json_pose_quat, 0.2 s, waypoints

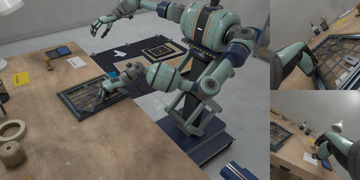R 571 -322 168, 43 -1 -90, 90 -3 43, 41, tips 13 37 124, 21 93 125, 3 93 125, -12 94 122. L 744 29 24, 33 -8 -94, -92 19 -34, 0, tips 21 -44 80, 18 -48 125, 6 -44 74, -10 -40 66. Camera 1043 738 682, -43 -65 -62, -83 55 0
{"right": {"position": [0.571, -0.322, 0.168], "rotation": [0.157, 0.702, 0.677, 0.153], "gripper": 0.041, "thumb": [0.013, 0.037, 0.124], "index": [0.021, 0.093, 0.125], "middle": [0.003, 0.093, 0.125], "ring": [-0.012, 0.094, 0.122]}, "left": {"position": [0.744, 0.029, 0.024], "rotation": [0.103, -0.622, 0.763, -0.139], "gripper": 0.000, "thumb": [0.021, -0.044, 0.080], "index": [0.018, -0.048, 0.125], "middle": [0.006, -0.044, 0.074], "ring": [-0.010, -0.040, 0.066]}}

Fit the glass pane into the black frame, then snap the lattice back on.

{"right": {"thumb": [0.013, 0.038, 0.125], "ring": [-0.013, 0.094, 0.122]}, "left": {"position": [0.747, 0.047, 0.024], "rotation": [0.103, -0.626, 0.761, -0.139], "thumb": [0.021, -0.045, 0.081], "index": [0.017, -0.048, 0.124], "middle": [0.006, -0.044, 0.075]}}
